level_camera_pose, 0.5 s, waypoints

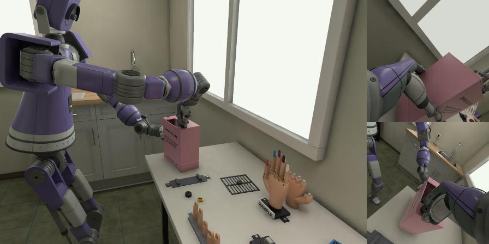R 1 368 1034, 0 100 0, -42 0 91, 21, tips 15 28 124, 24 65 126, 7 64 126, -10 40 66. L -52 493 1190, 47 9 -88, -88 0 -47, 96, tips 15 15 122, 21 -105 124, 4 -99 126, -13 -99 122. Base. Camera 607, 0 33 94, 100 0 0
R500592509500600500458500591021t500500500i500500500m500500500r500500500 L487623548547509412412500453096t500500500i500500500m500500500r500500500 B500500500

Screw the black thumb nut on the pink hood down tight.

R500592508500600500537500593003t502515496i499491498m499494498r500500495 L487623548547509412412500453087t500479504i499521505m500510500r500504501
